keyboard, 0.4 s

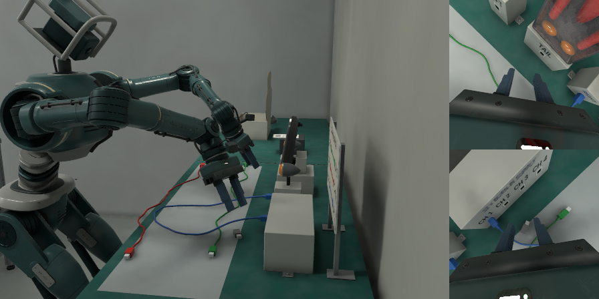R 26 425 1136, 38 86 -35, -66 -1 -75, 40. L 90 424 1531, 48 86 20, 39 -1 -92, 40. Base. Camera 519, 0 24 97, 100 1 0

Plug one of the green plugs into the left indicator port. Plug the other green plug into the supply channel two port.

R> a20 f3 s25 e16 L> a4 f4 w84 q16
